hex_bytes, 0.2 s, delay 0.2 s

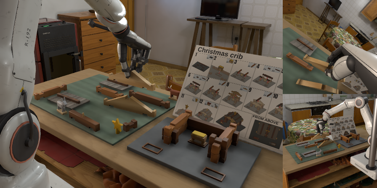R -39 353 1054, 0 100 1, 61 -1 79, 16, tips 22 48 176, 34 85 178, 9 86 178, -14 58 80, -31 59 73. Base. Camera 502, 0 39 92, 100 -1 0

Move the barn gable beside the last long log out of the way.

8305E28BB81180775CFDD800800800800800800800800800800800800800800800800800800
